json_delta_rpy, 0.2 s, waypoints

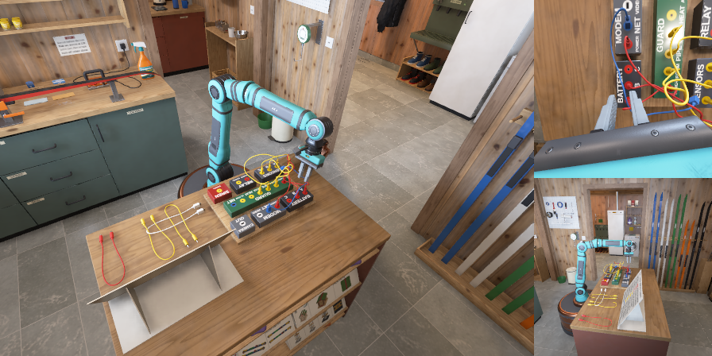R 614 322 177, 14 -20 -97, -84 -54 0, 24. Base. Camera 1442 -65 979, -71 20 -67, 23 97 4

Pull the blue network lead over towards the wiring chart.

{"arm": {"position": {"x": -0.3, "y": 0.5, "z": -8.4}}, "base": {"forward": 0.1, "left": 0.1, "turn_left": 0.0}}
